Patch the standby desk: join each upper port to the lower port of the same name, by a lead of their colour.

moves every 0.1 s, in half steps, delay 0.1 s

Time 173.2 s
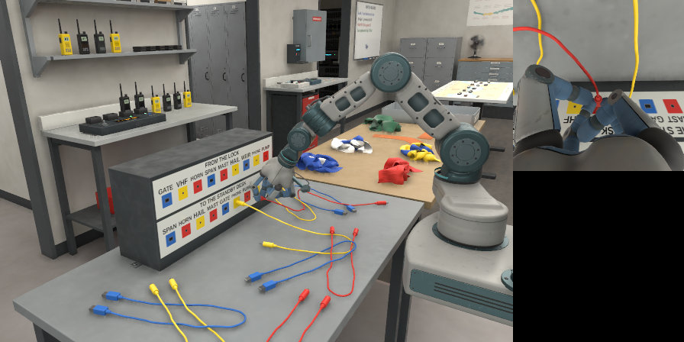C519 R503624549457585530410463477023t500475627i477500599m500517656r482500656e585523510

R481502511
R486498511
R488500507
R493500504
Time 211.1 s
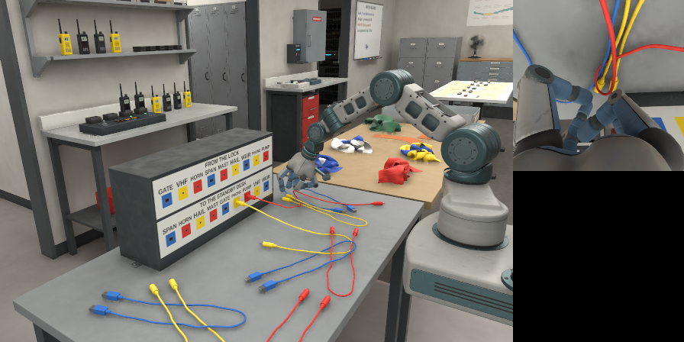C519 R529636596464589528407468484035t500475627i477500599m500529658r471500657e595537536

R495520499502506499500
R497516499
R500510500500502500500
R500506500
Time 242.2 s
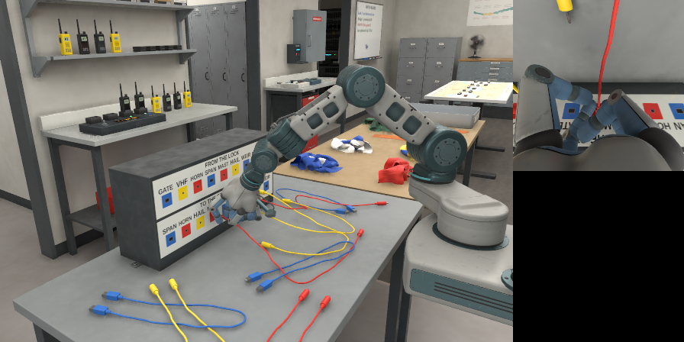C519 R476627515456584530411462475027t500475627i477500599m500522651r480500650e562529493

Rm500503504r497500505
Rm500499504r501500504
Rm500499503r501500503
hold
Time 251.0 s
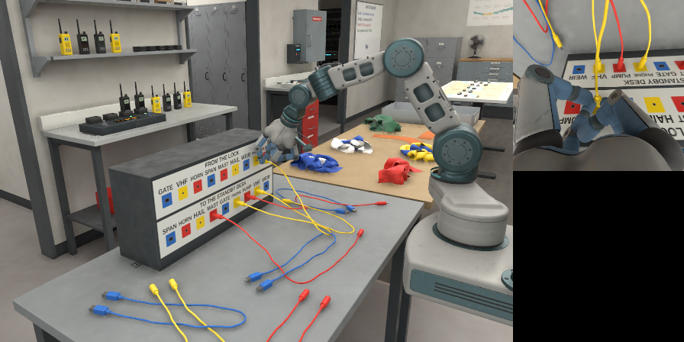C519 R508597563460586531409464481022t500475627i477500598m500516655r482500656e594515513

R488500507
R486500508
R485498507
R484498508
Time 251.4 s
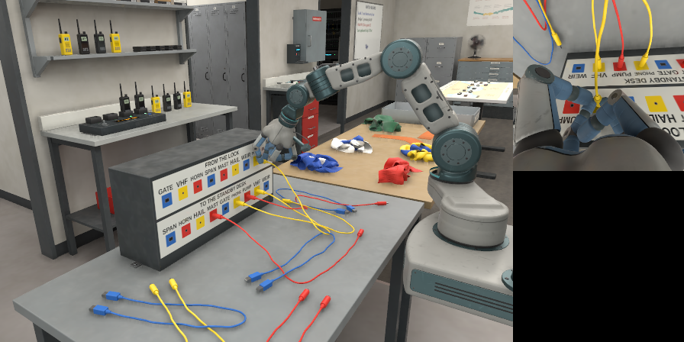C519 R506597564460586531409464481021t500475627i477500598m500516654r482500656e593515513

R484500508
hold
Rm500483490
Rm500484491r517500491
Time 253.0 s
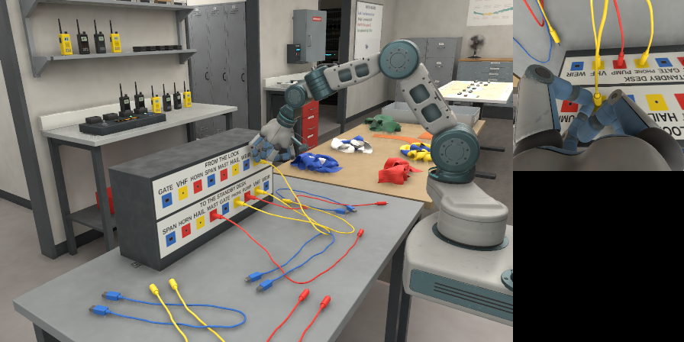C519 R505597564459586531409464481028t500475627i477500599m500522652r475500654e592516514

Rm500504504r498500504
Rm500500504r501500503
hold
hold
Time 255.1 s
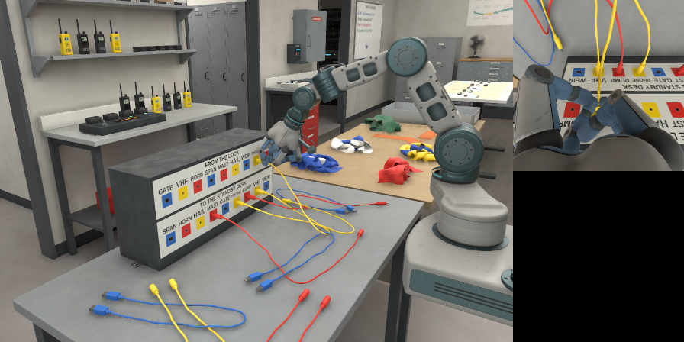C519 R510598562458586529410464476019t500475627i477500598m500514655r486500655e596514513

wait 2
R498498501
R498496504
R494496506
R488498507
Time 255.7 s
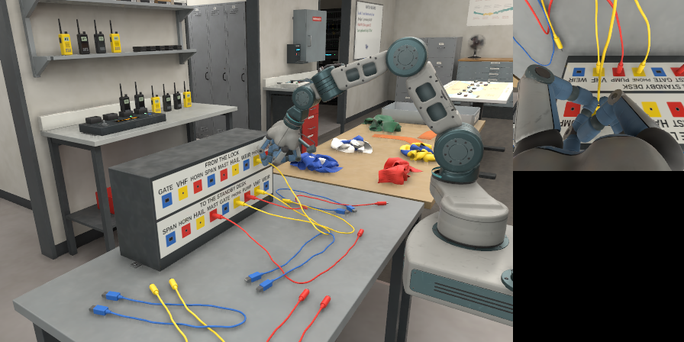C519 R510598562458586529410464476019t500475627i477500598m500513654r487500655e596514513

R485500509
R483498510
R481498511
R480498513
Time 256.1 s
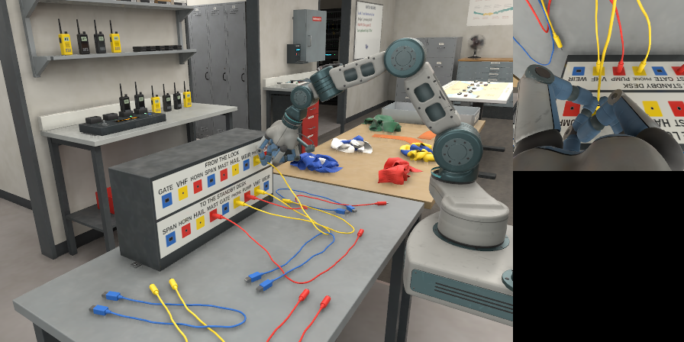C519 R509598562459586529409465476019t500475627i477500598m500513654r487500655e595515513

R480500513
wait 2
R483500510
R486500508
R490500506
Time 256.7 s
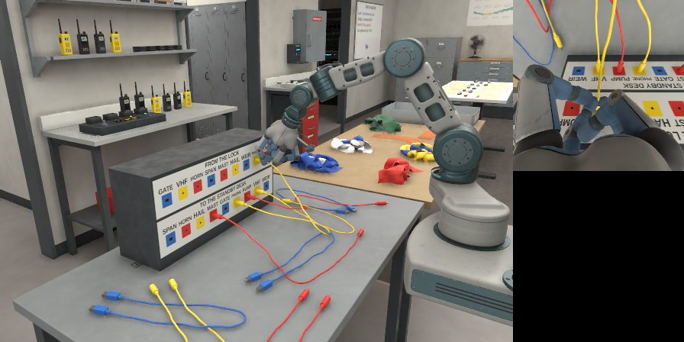C519 R508598562459587529409465477018t500475627i477500599m500513654r487500654e594515514

R493500504
R497500502
R500500500
R502500499
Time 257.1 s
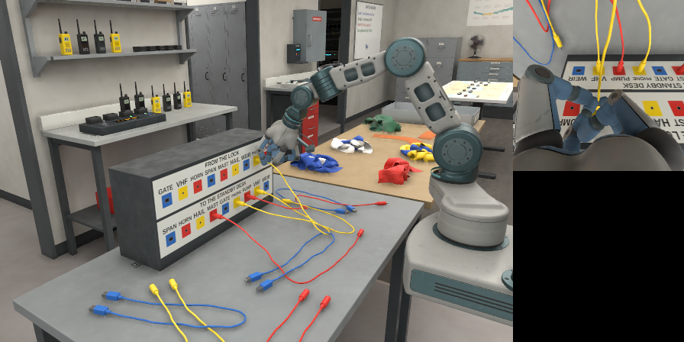C519 R509598562458586529410464476019t500475627i477500599m500513654r487500654e595514513

R505500497
hold
hold
Rm500501497r497500498
Rm500510499r490500499
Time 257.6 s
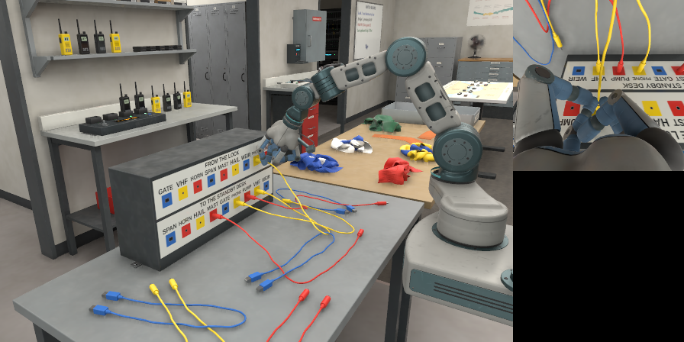C519 R509598562458586529410464476019t500475627i477500599m500514654r486500655e596514513

Rm500510499r490500499
Rm500510498r490500499
Rm500512501r489500501
Rm500507503r494500503
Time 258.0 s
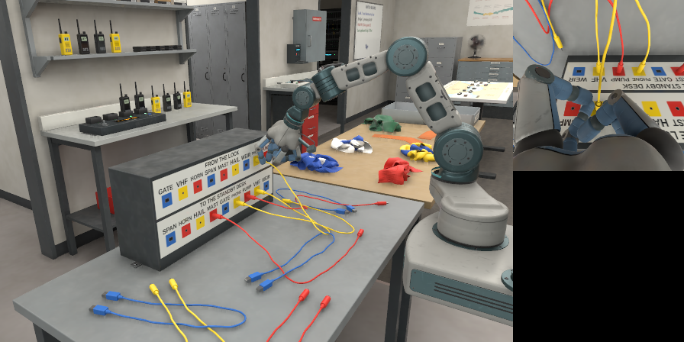C519 R509598562458586529410464476030t500475627i477500599m500524652r476500654e596514513

Rm500503504
Rm500500504
Rr501500501
Rm500499501r501500501
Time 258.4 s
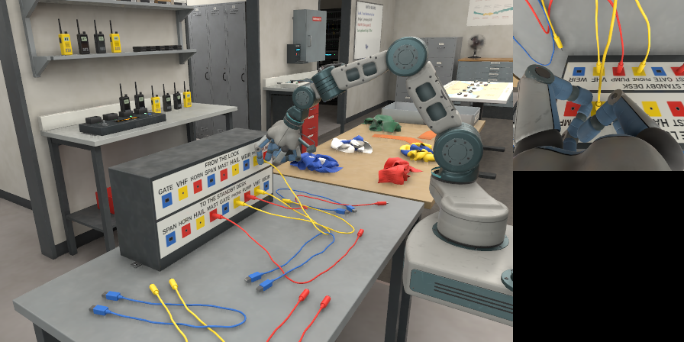C519 R509598562458586529410464476035t500475627i477500599m500529657r471500657e596514513

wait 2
R505492490500496500500
R512482474499492498500
R515482444499484498500
R513488417499474498500
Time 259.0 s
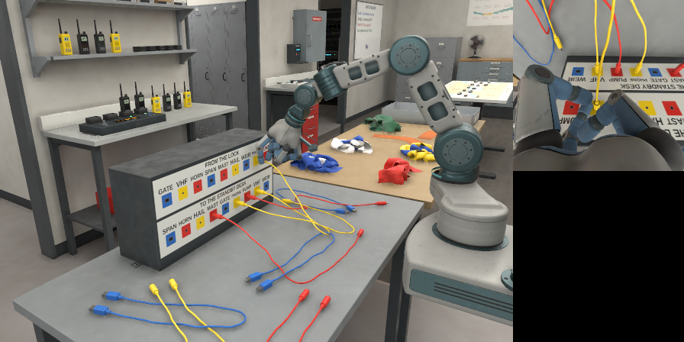C519 R511596559458586528410464474034t500475627i477500599m500529657r472500658e598513512

R510496405499468498500
R505504405498468497500
R501510406498466497500
R498512405498466497500
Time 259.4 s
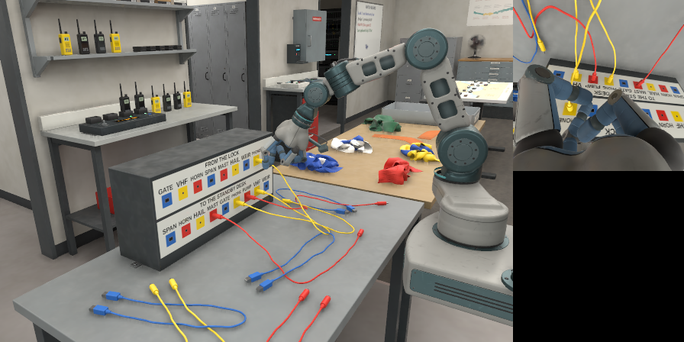C519 R513595540454587518417465456034t500475627i477500599m500529657r472500658e605509506

R499514407498466497500
R496516406499466498500
R495518407499466498500
R495518407498466497500
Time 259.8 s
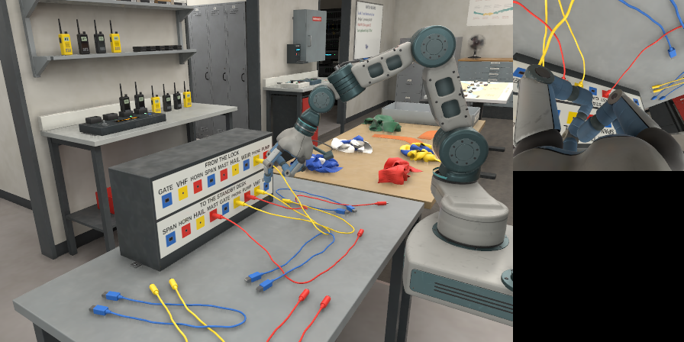C519 R512598520452588506431467436034t500475627i477500599m500529657r472500658e606508503

R494518410498466497500e488506488
R493520408499466498500e483510487
R494520410501466497500
R493522408501466497500
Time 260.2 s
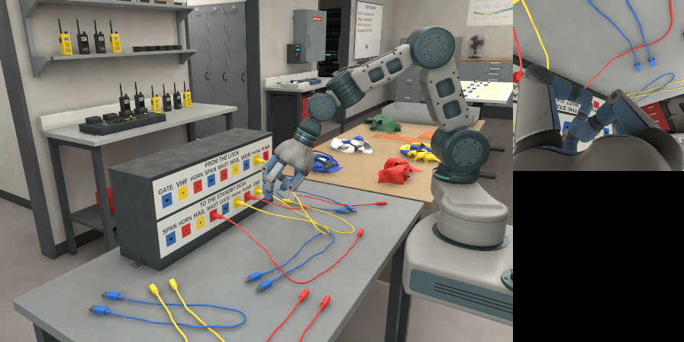C519 R511602499454589493448467421034t500475627i477500599m500529657r472500658e604509500

R491522409499466498500
R492522411499464498500
R493526413501464497500
R492530414501464497500
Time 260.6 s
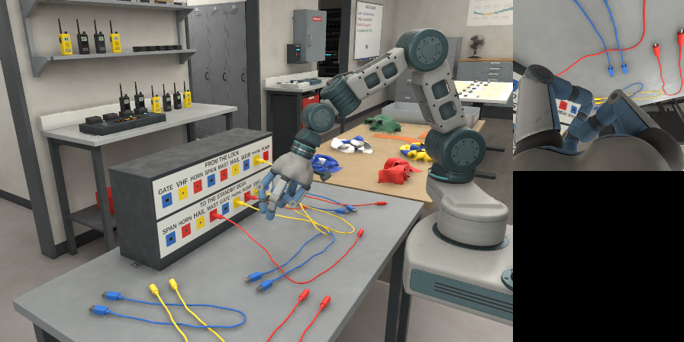C519 R510607479459589482470468410034t500475627i477500599m500529657r472500658e597510497

R492536418501464497500
R490546431501464497500
R494562459502470499500
R497572488500480500500e457538496
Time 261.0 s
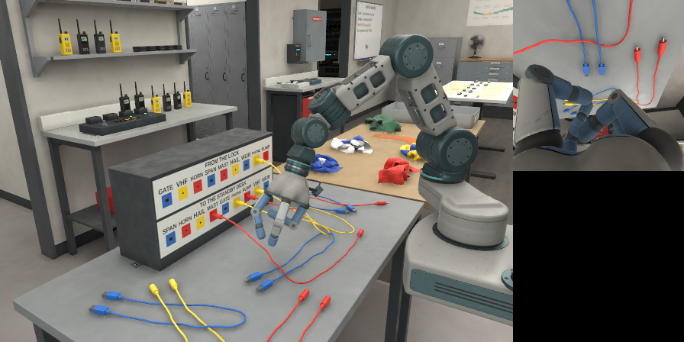C519 R508615462467591473494470405034t500475627i477500599m500529657r472500658e586513493

R501558502498490501500e468530501
R500538504e482516502
R498518501500500500500
hold
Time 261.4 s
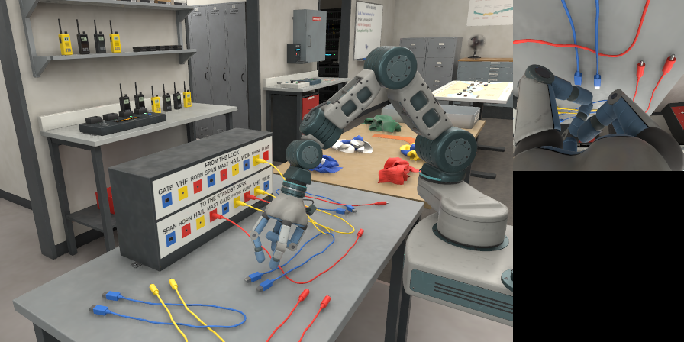C519 R508627460470591470504470405034t500475627i477500598m500529657r472500658e578519492

hold
hold
hold
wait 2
R500508500
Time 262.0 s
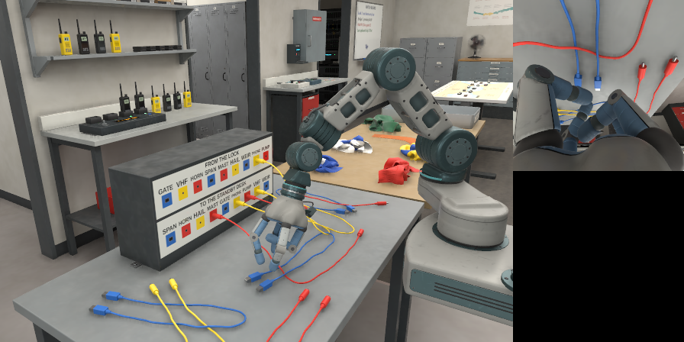C519 R508628460470591470504470405034t500475627i477500598m500529657r472500658e578520492

R499518498
R497532499500502500500
R497540499
R497540499500502500500
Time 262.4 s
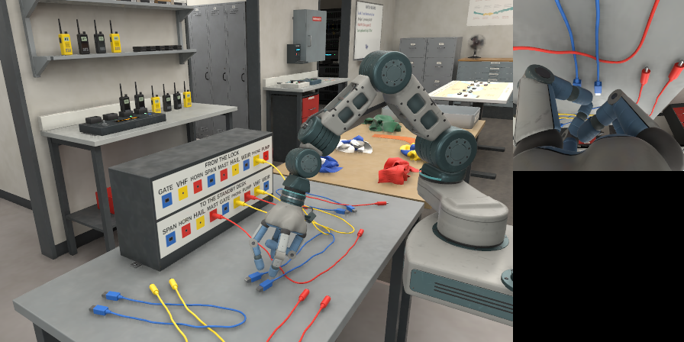C519 R507633460470591470503470405034t500475627i477500599m500529657r472500658e576521492

R497534499
R499526498
R500518500
R500510500
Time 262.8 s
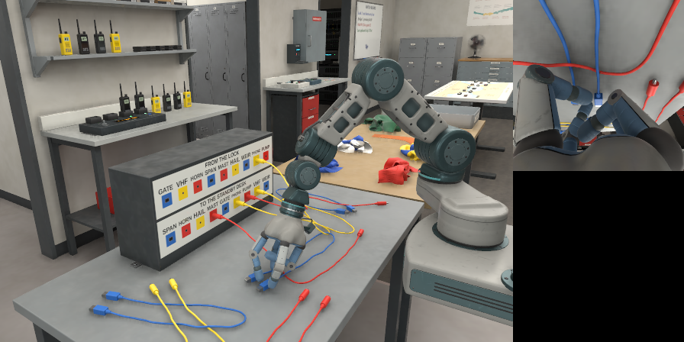C519 R507640460470591471502470405034t500475627i477500599m500529657r472500658e571525491

R500506500
hold
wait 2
Rm500490501r510500501
Rm500483496r517500495
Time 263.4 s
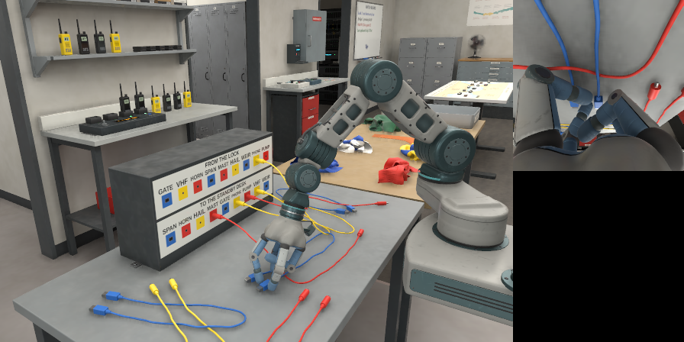C519 R507641460470591471502470405034t500475627i477500599m500529657r472500658e570526490

Rm500483495r518500494
Rm500479490r521500490
Rm500478488r522500488
hold
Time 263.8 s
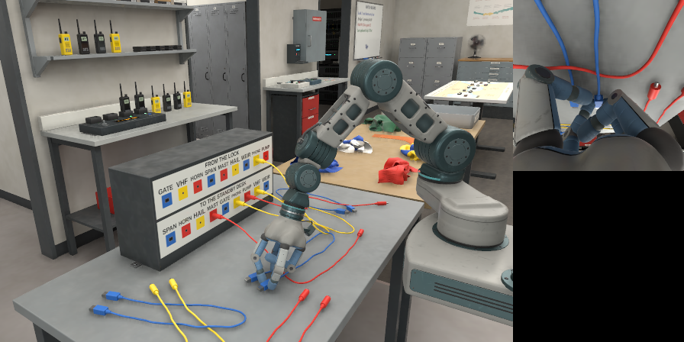C519 R507641460470591471502470405027t500475627i477500598m500521657r479500657e570526491

Rm500479489
hold
hold
R499484503500502500500
R499466510501508502500
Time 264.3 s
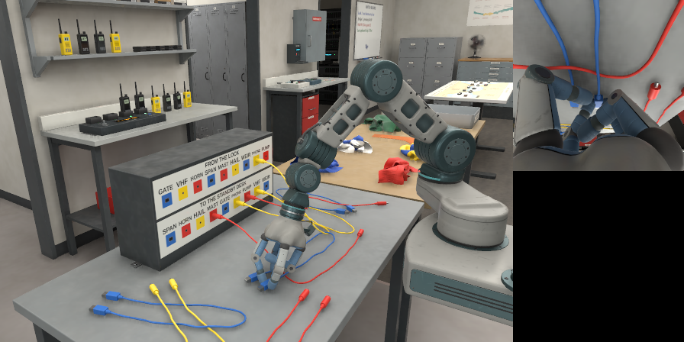C519 R507641460470591471502470405026t500475627i477500599m500520657r480500657e570526491

R497446530501520502500
R496434547500532500500
R493436561499540498500
R491444566500544500500
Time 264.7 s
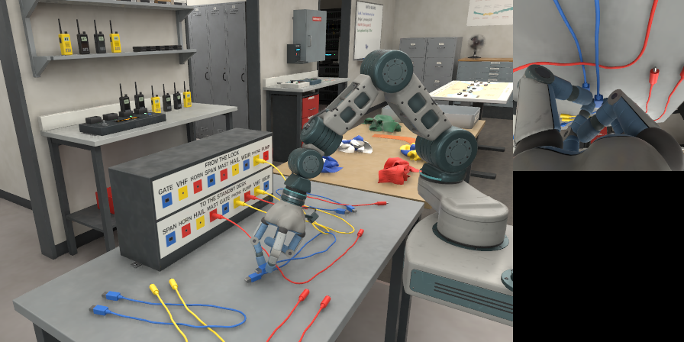C519 R506630466465591476489470405026t500475627i477500598m500520657r480500657e578520492

R490452567500546500500
R490458567500546500500
R488462568500546500500
R486464569500548500500
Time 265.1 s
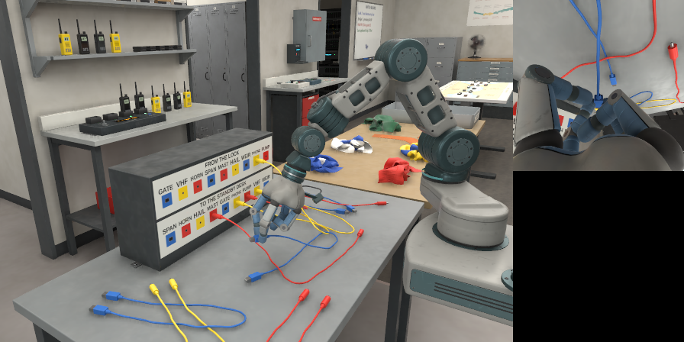C519 R504619480459590488458470414026t500475627i477500598m500520657r480500657e586514495

R485466568502548499500e511498503
R485468568502546499500e507502503
R483468569500546500500
R480468571501548502500
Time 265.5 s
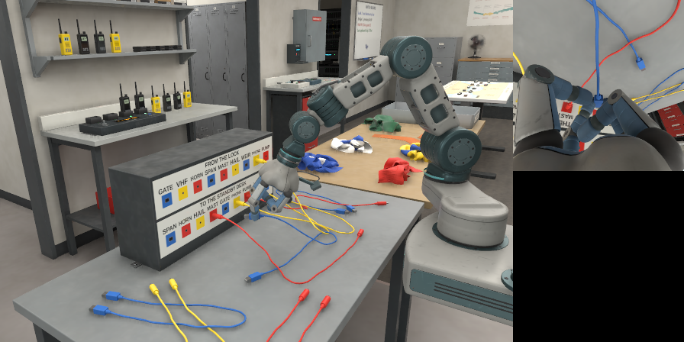C519 R501612496458591503431470434026t500475627i477500598m500520657r480500657e589513496

R477470573501546502500
R476472571500544500500
R472476566500540500500
R472484557502534499500
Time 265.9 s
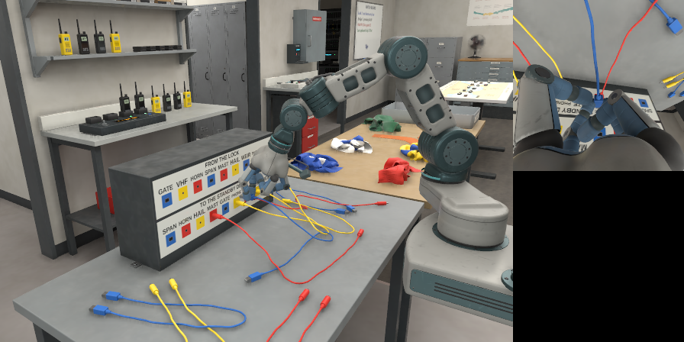C519 R497605512461591517413469462026t500475627i477500598m500520657r480500657e586514498

R474492542502522499500
R481498526501510502500
R489500513501504502500
hold
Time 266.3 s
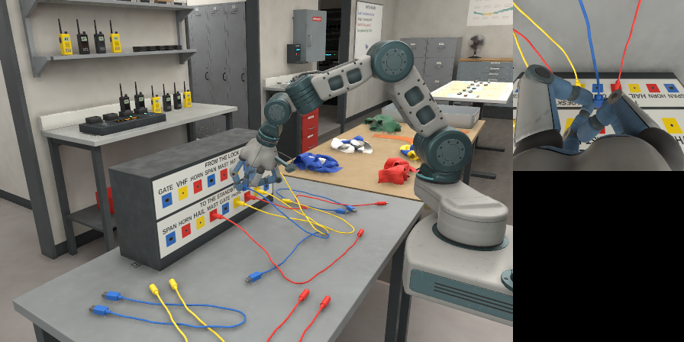C519 R491603521465591523407470478026t500475627i477500598m500520657r480500657e580516499

hold
hold
hold
hold
hold
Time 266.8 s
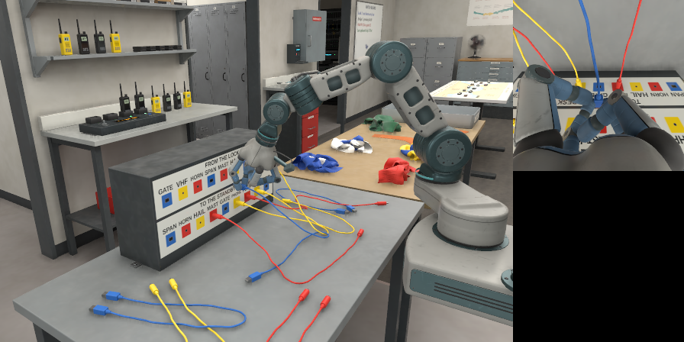C519 R491603522465590524407470478026t500475627i477500599m500520657r480500657e579516499

hold
R498512501
R498526501
R495552503501498502500
R493570504502498503500
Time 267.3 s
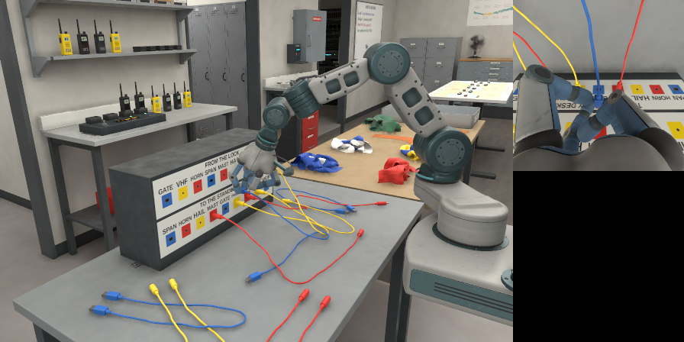C519 R490607522464590524407469478026t500475627i477500598m500520657r480500657e578517499

R493572507502498503500
R491562508e475534506
R487542510
R483524510499498503500
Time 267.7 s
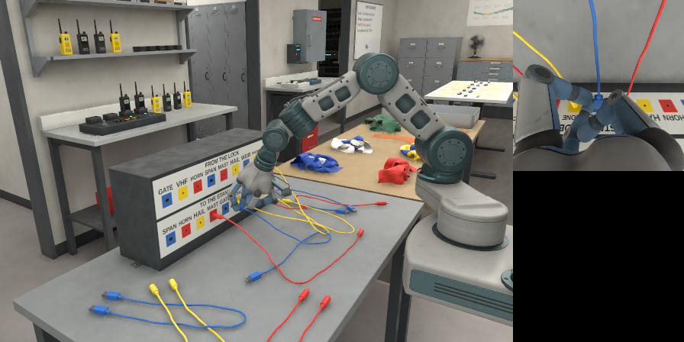C519 R489622524463590525408469476026t500475627i477500599m500520657r480500657e572523500

R480512513
R481504514
R483498510
R487498506
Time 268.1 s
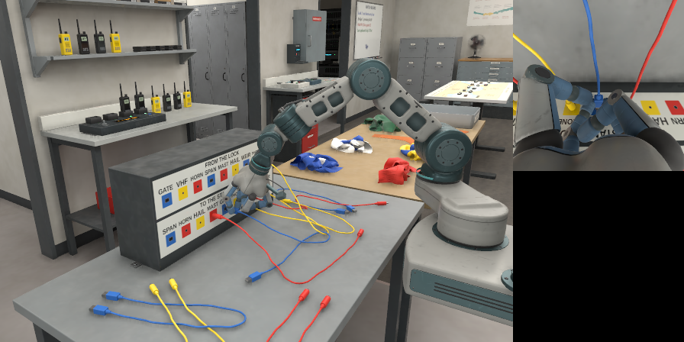C519 R484624527462589524409467476026t500475627i477500599m500520657r480500657e569526502

R493498504
R498500504
hold
hold
hold
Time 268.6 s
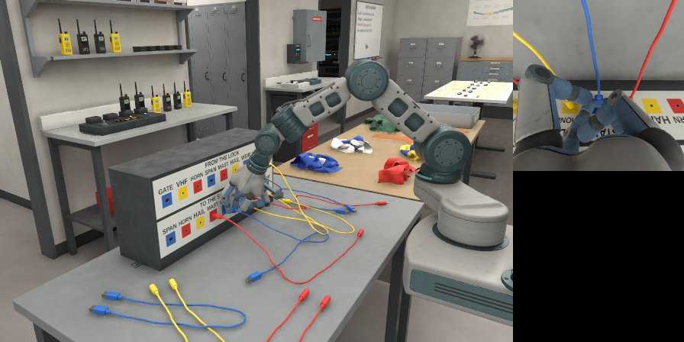C519 R483624527462589524409467476026t500475627i477500598m500520657r480500657e568527502

hold
R495500503
R491500505
R489500509
R489500509
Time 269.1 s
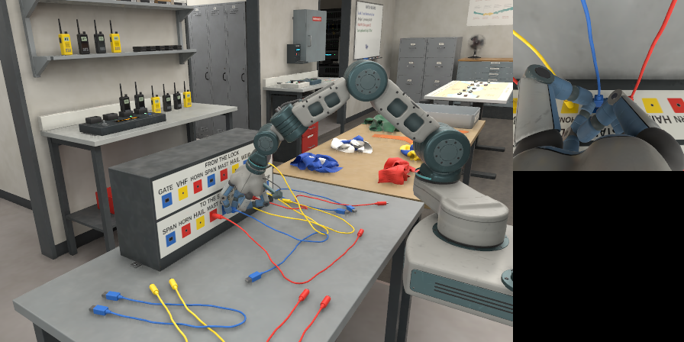C519 R482624528462589524409468476026t500475627i477500598m500520657r480500657e567527503

R487500510
R484500512
R483500515
R482498516501502502500
